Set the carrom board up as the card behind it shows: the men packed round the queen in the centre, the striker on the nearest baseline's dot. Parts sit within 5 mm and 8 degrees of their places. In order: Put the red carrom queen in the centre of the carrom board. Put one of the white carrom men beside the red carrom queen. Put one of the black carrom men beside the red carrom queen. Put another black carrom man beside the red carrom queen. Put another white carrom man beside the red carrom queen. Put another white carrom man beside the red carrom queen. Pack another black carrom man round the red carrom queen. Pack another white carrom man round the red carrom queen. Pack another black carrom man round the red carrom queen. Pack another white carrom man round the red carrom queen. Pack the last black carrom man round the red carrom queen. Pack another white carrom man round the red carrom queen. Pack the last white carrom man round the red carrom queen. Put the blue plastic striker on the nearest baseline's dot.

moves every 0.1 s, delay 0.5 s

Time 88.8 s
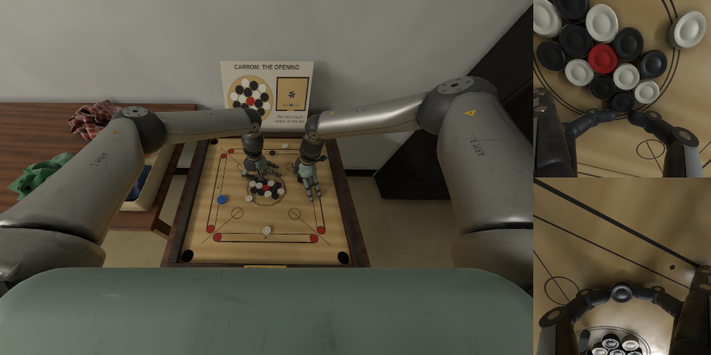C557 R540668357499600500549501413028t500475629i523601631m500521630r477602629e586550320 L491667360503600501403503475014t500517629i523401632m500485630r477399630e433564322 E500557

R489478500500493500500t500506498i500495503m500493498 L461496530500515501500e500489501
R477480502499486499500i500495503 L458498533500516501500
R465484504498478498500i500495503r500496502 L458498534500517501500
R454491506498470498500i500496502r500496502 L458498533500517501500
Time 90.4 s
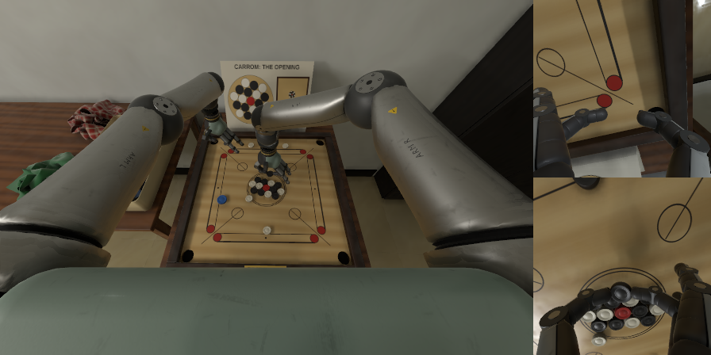C557 R506663361506600499596494474024t500477629i523579644m500519630r477582644e551550323 L448656397500600500406500535037t500528629i523401633m500473631r477399630e446561323 E500557

hold
R500504499
R500509499
R500510497
R500508495500500500500t500505498m500495499
R500506495t500502499m500498499
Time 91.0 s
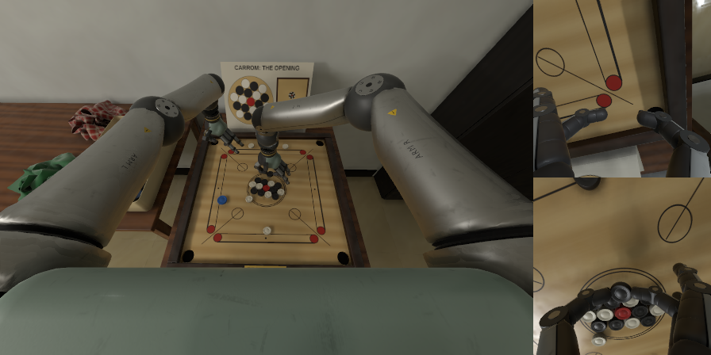C557 R506663361506600499596494474024t500477629i523578645m500519630r477582644e552550324 L448656397500600500406500535037t500528629i523401633m500473631r477399630e446561323 E500557

Rt500499500m500500499
R500501498m500501500
Rt500499500
R501500499t500498500m500501500
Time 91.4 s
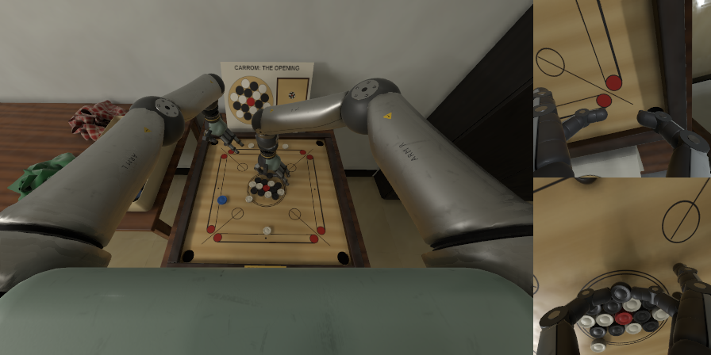C557 R506666361506600499596494474024t500477629i523578645m500519630r477582644e551553323 L448656397500600500406500535037t500528629i523401633m500473631r477399630e446561323 E500557

R501498499t500496500m500503500
R501493499t500495500i500507497m500506500r500505497
R501487499t500497500i500512494r500512492
R498481495500501501500i500517490r500513492
